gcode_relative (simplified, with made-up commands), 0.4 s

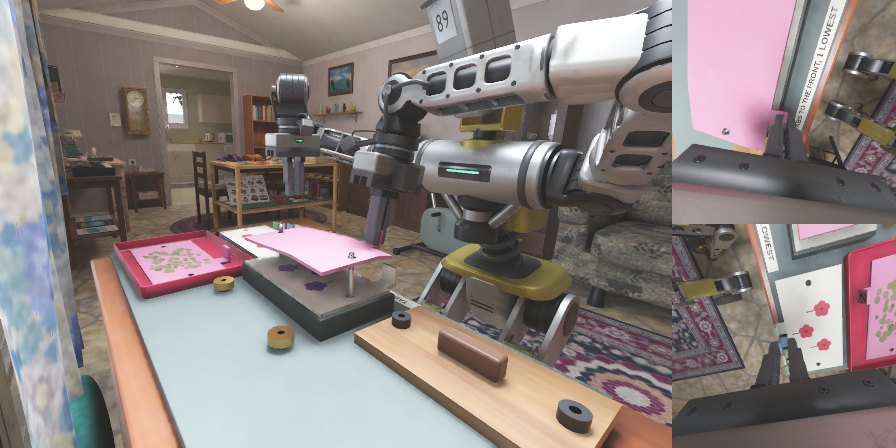R 359 -255 144, 0 0 -100, 100 1 0, 12. L 383 33 110, 20 -2 -98, -98 -1 -20, 4. Base. Camera 745 400 255, -59 -77 -24, -79 61 2

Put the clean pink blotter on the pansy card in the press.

T2 G91 G1 X0.1 Y-0.1 Z-10.3 A0.5 B1.0 C0.0 S0.1
